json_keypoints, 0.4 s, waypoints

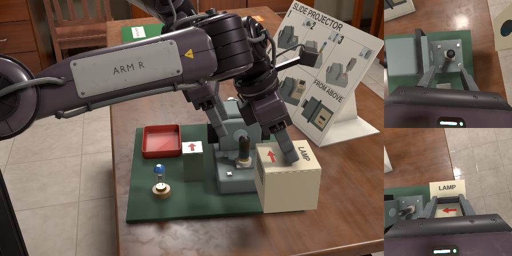R 561 -171 221, 41 0 -91, 0 -100 0, 49. L 470 22 161, 37 -6 -93, -16 -99 0, 58. Base. Camera 383 -789 639, 2 86 -51, 100 -5 -4
{"right": {"points": [511.7, -170.9, 330.6, 560.5, -136.0, 221.0, 560.8, -205.1, 221.0]}, "left": {"points": [425.6, 29.8, 272.6, 463.6, -16.2, 161.4, 476.3, 60.4, 161.2]}, "base": [0.0, 0.0, 0.000]}

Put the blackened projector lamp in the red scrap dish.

{"right": {"points": [511.7, -171.0, 331.0, 560.6, -141.2, 221.5, 560.9, -200.4, 221.5]}, "left": {"points": [466.6, 23.1, 270.5, 500.6, -21.0, 159.1, 518.5, 43.5, 159.2]}}
